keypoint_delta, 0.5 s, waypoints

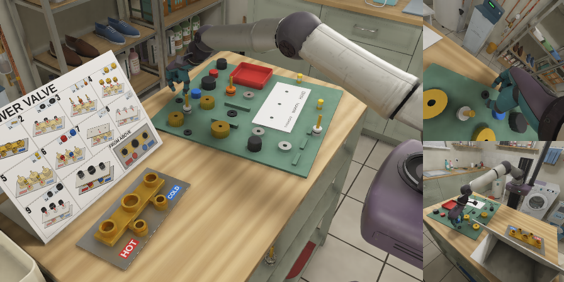R -111 663 1057, 0 100 0, -81 0 59, 19, tips 15 23 124, 15 70 125, 6 44 74, -10 40 66, -21 39 60. Base. Camera 1577, 0 64 77, 100 0 0

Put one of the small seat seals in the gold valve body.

R501534501502500497495500502t500500500i500500500m500500500r500500500l500500500 B500500500
